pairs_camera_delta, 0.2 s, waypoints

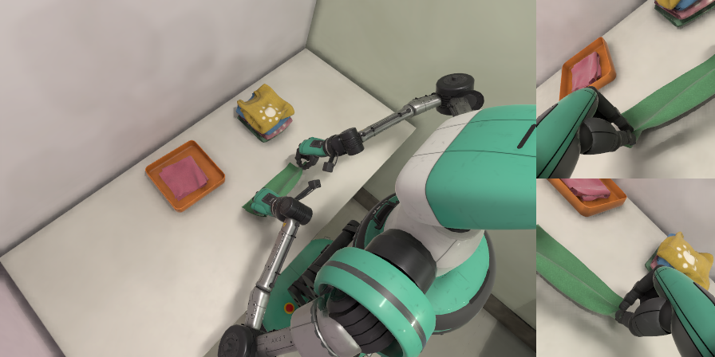R 122 -43 1069, -10 53 84, -84 -49 21, 0, tips 16 43 124, 16 58 125, 7 45 63, -10 43 56, -22 42 51. L 2 93 985, -1 45 89, 73 62 -30, 0, tips 15 -42 126, 16 -55 127, 7 -45 63, -10 -43 56, -22 -42 51. Base. Camera 992, 10 -46 -88

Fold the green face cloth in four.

R: position x=+7 y=+10 z=+9 rotation rx=+0.9 ry=-1.3 rz=+0.7 grip=+1 thumb thumb_x=+4 thumb_y=+29 thumb_z=-15 index index_x=+6 index_y=-28 index_z=-14 middle middle_x=+0 middle_y=+0 middle_z=+0 ring ring_x=+0 ring_y=+0 ring_z=+0 little little_x=+0 little_y=+0 little_z=+0 | L: position x=+7 y=+10 z=+10 rotation rx=+1.1 ry=-1.0 rz=+0.7 thumb thumb_x=+4 thumb_y=-37 thumb_z=-17 index index_x=+7 index_y=+34 index_z=-18 middle middle_x=+0 middle_y=+0 middle_z=+0 ring ring_x=+0 ring_y=+1 ring_z=+0 little little_x=+0 little_y=+0 little_z=+0
